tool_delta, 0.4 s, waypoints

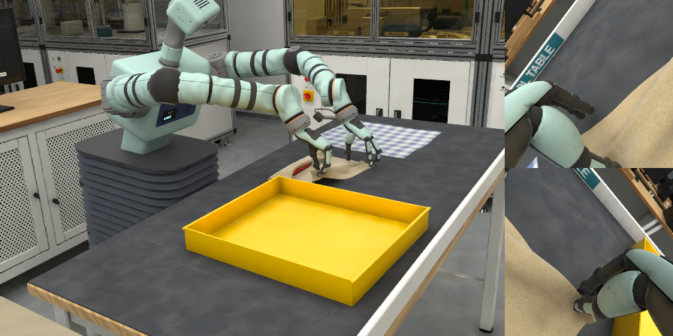R 146 493 1325, 0 100 0, 80 0 -60, 0, tips 12 36 105, 18 44 106, 3 43 106. L 273 515 1455, 0 100 0, -75 0 66, 64, tips 12 -1 104, 17 -75 108, 3 -79 106. Base. Camera 1289, -2 34 94, 100 5 0

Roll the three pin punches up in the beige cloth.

R500500500500500500500t504525488i498484492m501490495 L499500511500500499501t500499500i500496498m500500500 B499501500
